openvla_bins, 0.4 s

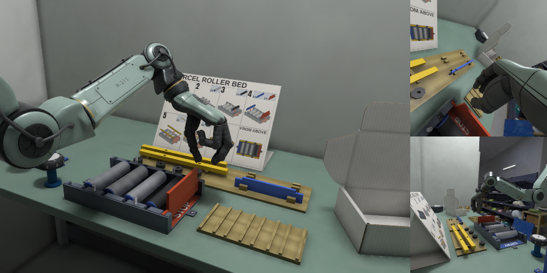R 5 49 817, 0 98 19, 99 3 -15, 24, tips 19 34 148, 31 77 150, 8 77 150, -13 48 78. Camera 1283, 6 -93 -35

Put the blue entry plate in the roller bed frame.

157 126 135 128 74 108 53 128 128 128 128 128 128 128 128 128 128 128 129
